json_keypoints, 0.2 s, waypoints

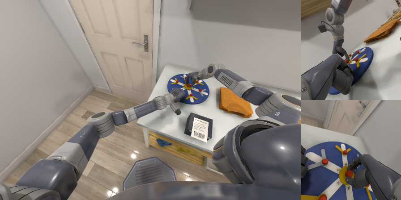R 588 -425 36, -1 0 -100, 98 21 -1, 18, tips 15 31 125, 24 64 125, 6 65 125, -10 40 59, -21 40 53. L 490 -324 20, 25 -48 -84, -39 74 -54, 0, tips 21 -44 80, 17 -51 125, 6 -43 74, -10 -40 66, -22 -38 60. Base. Head -12 53. Camera 105 -17 585, 59 -12 -80, -21 -98 0
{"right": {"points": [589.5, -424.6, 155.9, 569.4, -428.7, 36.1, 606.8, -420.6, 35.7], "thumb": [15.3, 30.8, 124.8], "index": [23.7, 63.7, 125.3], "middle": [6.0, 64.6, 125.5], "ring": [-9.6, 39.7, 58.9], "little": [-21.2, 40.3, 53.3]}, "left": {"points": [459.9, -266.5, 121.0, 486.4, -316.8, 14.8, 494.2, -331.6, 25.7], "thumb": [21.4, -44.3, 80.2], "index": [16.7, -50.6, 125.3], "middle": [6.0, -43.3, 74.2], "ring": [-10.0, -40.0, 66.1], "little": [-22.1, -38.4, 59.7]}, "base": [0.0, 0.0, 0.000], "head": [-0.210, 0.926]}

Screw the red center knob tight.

{"right": {"points": [589.7, -426.5, 155.8, 577.6, -427.3, 35.8, 601.2, -424.1, 35.8], "thumb": [16.3, 51.8, 117.8], "index": [22.0, 53.9, 122.0], "middle": [5.6, 53.1, 120.7], "ring": [-9.7, 40.9, 57.6], "little": [-20.9, 40.4, 52.0]}, "left": {"points": [460.2, -266.6, 118.7, 486.7, -316.5, 12.3, 494.6, -331.3, 23.1], "thumb": [21.4, -44.4, 80.3], "index": [15.8, -52.3, 125.2], "middle": [5.9, -43.3, 74.1], "ring": [-10.1, -40.7, 66.3], "little": [-22.4, -38.4, 60.3]}}
